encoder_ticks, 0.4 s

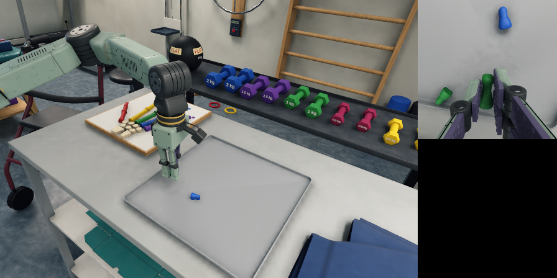R joints 12 108 90 91 71 89 -26, 509 -462 55, 0 0 -100, -97 -24 0, 13. Torso joints 562. Base. Camera 126 -839 511, 68 48 -55, 60 -80 5
2179,3281,3076,3082,2861,3063,1748,13,562,0,0,2048

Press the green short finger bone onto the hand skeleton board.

2180,3289,3070,3075,2853,3073,1751,0,562,0,0,2048
